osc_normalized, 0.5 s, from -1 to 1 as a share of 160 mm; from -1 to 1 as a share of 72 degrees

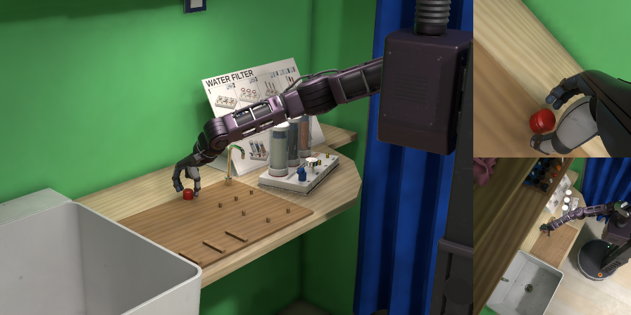R 635 76 33, 0 -1 -100, 100 -2 0, 44, tips 13 11 105, 20 67 105, 6 68 106, -8 34 55, -18 33 50. Base. Camera -405 1247 733, 56 -75 -36, -80 -60 0

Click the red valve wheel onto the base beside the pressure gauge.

[-0.004, 0.001, -0.007, 0.000, 0.000, 0.000, 0.14, -0.006, 0.031, 0.000, 0.000, -0.029, 0.000, 0.000, -0.041, 0.002, 0.000, 0.000, 0.000, 0.000, 0.000, 0.000, 0.000, 0.000, 0.000]
